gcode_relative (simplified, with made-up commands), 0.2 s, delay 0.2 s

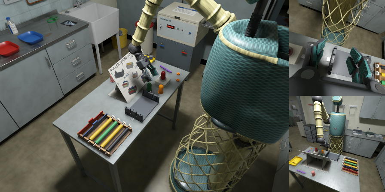R 546 -81 223, -63 12 -77, 15 99 3, 69. Base. Camera 134 951 1105, 30 -65 -70, -91 -42 0

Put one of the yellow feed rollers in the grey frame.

G91 G1 X8.9 Y42.8 Z-6.7 A-0.7 B-0.7 C-8.1 S62.4
